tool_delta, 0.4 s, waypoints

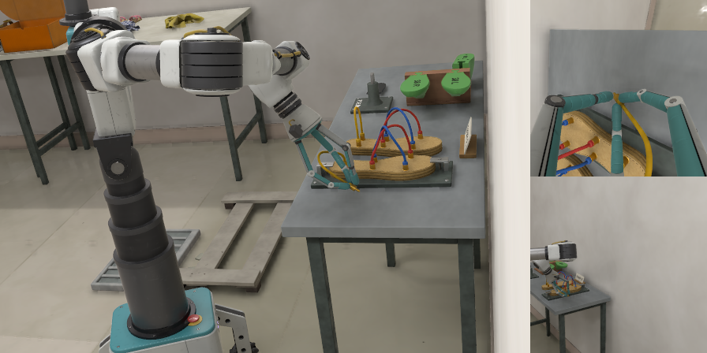R 83 666 1350, 50 84 -23, -65 54 55, 10, tips 0 -16 200, 8 2 197, -9 2 197. Base. Camera 1511, -7 42 91, 99 16 0

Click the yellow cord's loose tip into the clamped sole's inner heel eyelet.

R465497463485517430490t500500500i487498496m512498496 B500500500
